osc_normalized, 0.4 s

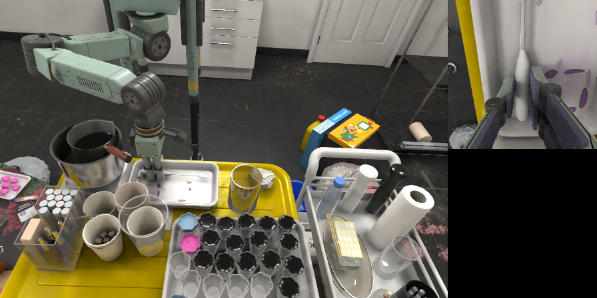R 711 90 878, 0 1 -100, 100 -2 0, 15. Camera 1228 235 1480, -71 4 -70, 0 100 6

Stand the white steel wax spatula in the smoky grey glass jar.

[0.154, 0.080, 0.428, -0.194, -0.130, 0.187, 1.00]
